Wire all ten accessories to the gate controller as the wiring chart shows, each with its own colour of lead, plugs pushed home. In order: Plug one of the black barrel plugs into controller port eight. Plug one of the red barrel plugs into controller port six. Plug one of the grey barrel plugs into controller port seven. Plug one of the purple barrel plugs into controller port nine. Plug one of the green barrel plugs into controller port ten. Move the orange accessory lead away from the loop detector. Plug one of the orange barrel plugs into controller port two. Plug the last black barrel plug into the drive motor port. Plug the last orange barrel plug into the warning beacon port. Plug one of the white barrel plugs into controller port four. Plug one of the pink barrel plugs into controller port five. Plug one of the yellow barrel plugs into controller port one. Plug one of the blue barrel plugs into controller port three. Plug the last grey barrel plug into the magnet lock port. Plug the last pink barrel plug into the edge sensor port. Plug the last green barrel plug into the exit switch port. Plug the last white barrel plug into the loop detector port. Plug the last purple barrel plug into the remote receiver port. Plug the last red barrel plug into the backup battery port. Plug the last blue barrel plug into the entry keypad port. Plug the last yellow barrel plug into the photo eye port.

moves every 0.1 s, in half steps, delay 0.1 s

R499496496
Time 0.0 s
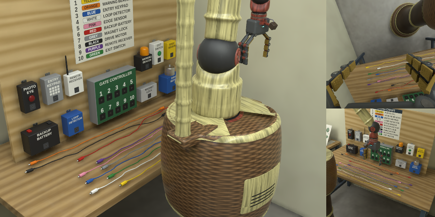C525 R597630663500600501421501439132e562492591

B501497500
B505488500
B510476500
B514465500
B517455500
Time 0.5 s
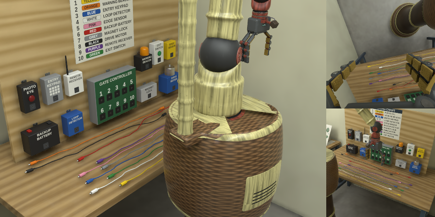C525 R600629668501600501421501439132e565492597

B520448500
B523443500
B524441500
B523442500
B521446499
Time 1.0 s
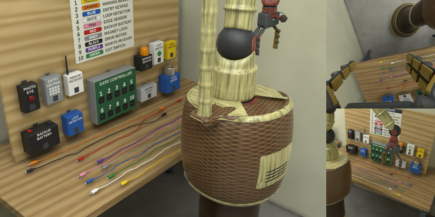C525 R617630697500600500421500439132e581492623

B519452499
B516460500
B511470500
B507482500
hold
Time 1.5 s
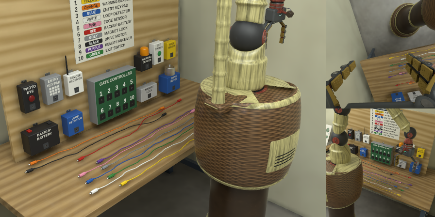C525 R629630717500600500421500439132e593491644

hold
hold
hold
hold
R502500502
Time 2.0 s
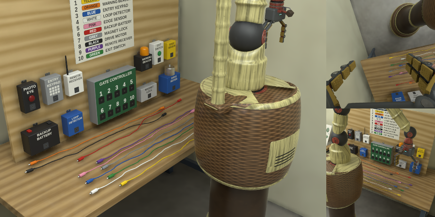C525 R629630717500600501421501439132e595491646

R499502496e500506500
R497508492e500516500
R497518492e500526502
R499528496e501536504
R500538498e503544506
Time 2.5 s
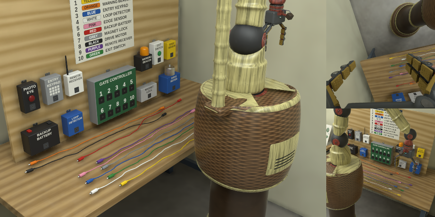C525 R629634717500600501421501439132e595494646

R502546498e503548508
R500550498e504548510
R499544496e503546508
R499538496e501542504
R499536496e501542504
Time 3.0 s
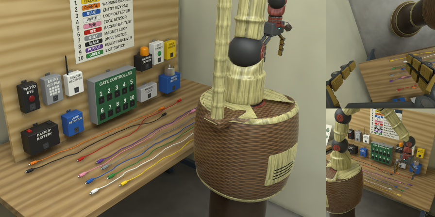C525 R629647717500600500421500439132e595506647

R499538496e501542506
R500536498e501542504
R500536498e501542504
R499536496e501542504
R499534496e501540504
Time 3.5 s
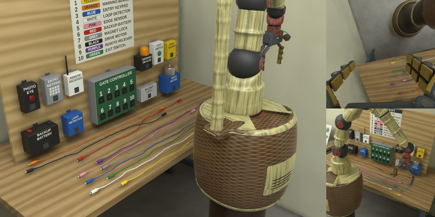C525 R629658717500600500421500439132e595517647

R499534496e501540504
R500534498e501540504
R500534498e501540504
R500532498e501540504
R499536496e501540504
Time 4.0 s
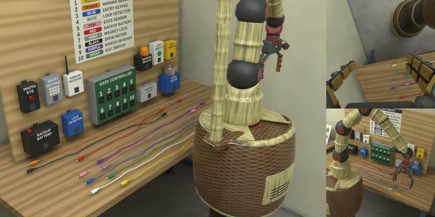C525 R629668717500600500421501439132e595528647

R499536496e501540504
R499532496e501540504
R500532498e501540504
R500534498e501540504
R500536498e501540504
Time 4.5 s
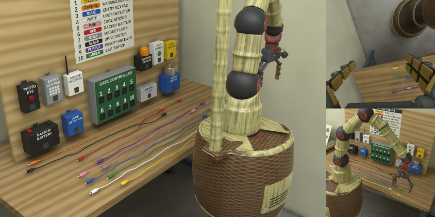C525 R629679717500600500421500439132e595538647

R502534498e501540504
R501534496e501540504
R499534496e501540504
R500534498e501540504
R500530498e500538502
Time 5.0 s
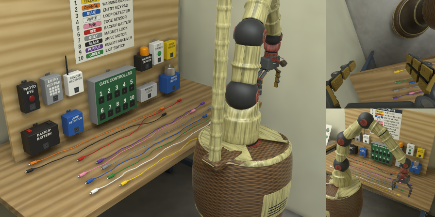C525 R629689717500600500421500439132e595549647

R500524498e500536500
R500516498e498528498
R499508496e500518500
hold
R500498498
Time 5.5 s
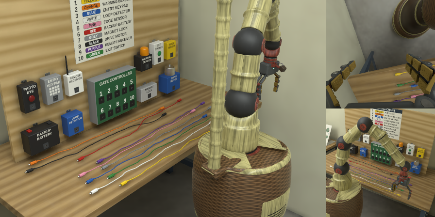C525 R629695717500600501421501439132e595556646

hold
hold
hold
R472498501500502500460
R442500504500506500460
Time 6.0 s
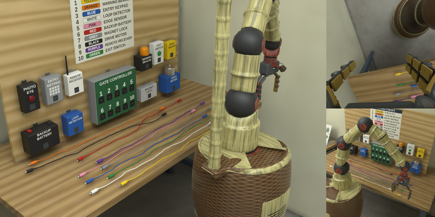C525 R629695717500600500421501439132e595556646

R416504508502514500460
R404504510502522502500
R398504511505526503500
R398504511505528505460
R396504511505530503460
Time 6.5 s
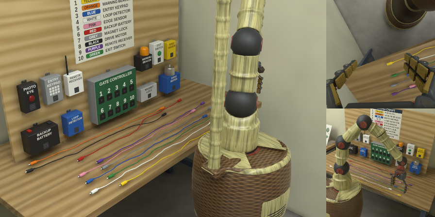C525 R604697721501600502411502455121e586555646

R396504511503530504460
R396504511503530504460
R396504511505530503460
R396504511505530503460
R396504511505530503464
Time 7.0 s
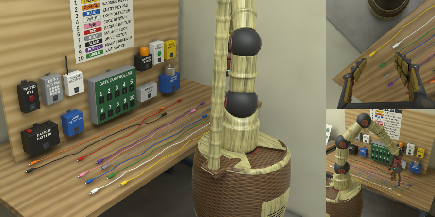C525 R576699725501600505402502482075e575555647

R396504511505530503500
R396504511505530503500
R396504511505530503500
R397504513504530501500
R397504513504532501500
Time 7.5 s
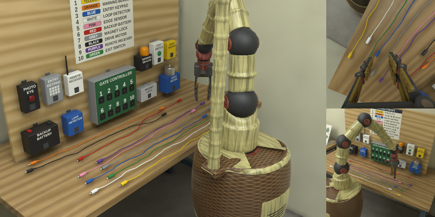C525 R547700729502600509401501511044e564557649

R397504513504532501500
R397504513504530501500
R399504513504530501500
R399506513504530501500
R401508512504528501500
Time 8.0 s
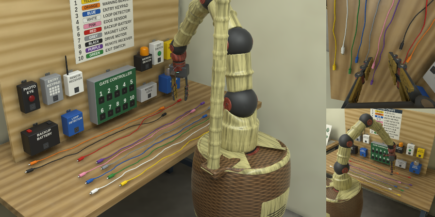C525 R519702733506599511408501540044e550562654

R411514511504520501500
R426520508502512502500
R450524506
R474524504500502502500
R492516501
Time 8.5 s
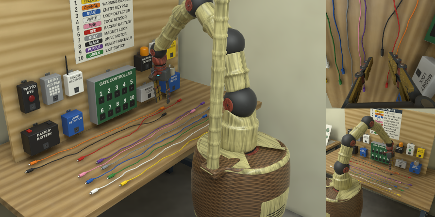C525 R498708736508599512415500552044e537570660

R500502500
hold
hold
hold
hold
hold
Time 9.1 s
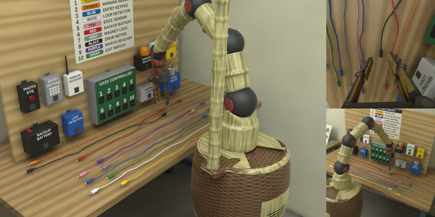C525 R498710736507599512415500552044e535572661

R504496499
hold
hold
hold
R502518500502504500479
R502540502502508500500
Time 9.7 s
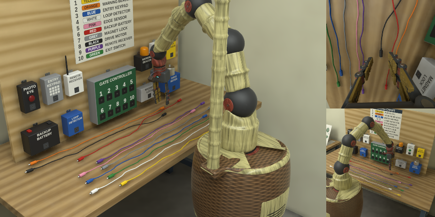C525 R498710736507599512415500553044e536572661

R502558502500510500500
R501560504500510502500
R502554500
R502542500502502502500
R502528498
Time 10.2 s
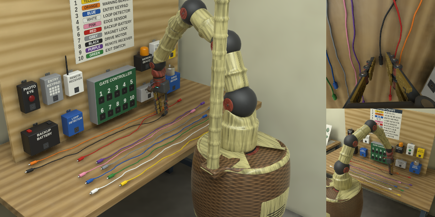C525 R498725737508599512419500559026e532580667

R502516500
R502506500
hold
hold
R502498498
R499496496500500500477
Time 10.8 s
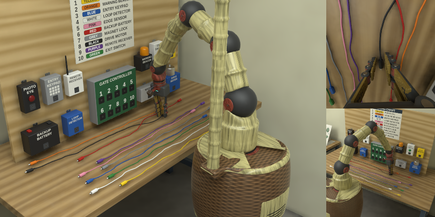C525 R498729737508599512419499559023e531583669

hold
hold
R502498500
hold
hold
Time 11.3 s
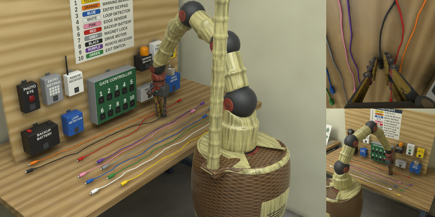C525 R498729737508599512419499559014e530582669

hold
hold
hold
hold
R502492498500498500500
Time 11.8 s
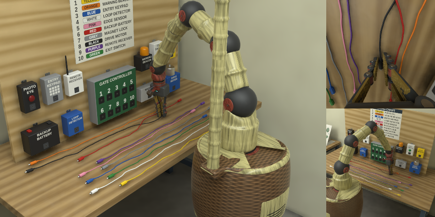C525 R498729737508599512419499559013e530583669

R500472498500492500500
R497450496500484500500
R492442491502474500500
R486448486502466500500
R477458482500462498500
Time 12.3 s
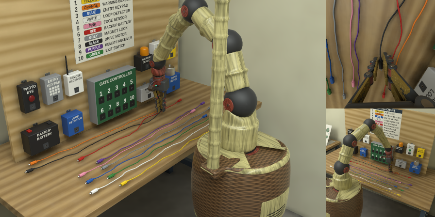C525 R496720736506599515411499545012e532577664

R468466479500462498500
R463474474500464500500
R463482470500464500500
R462486468500462500500
R462488468500462500500
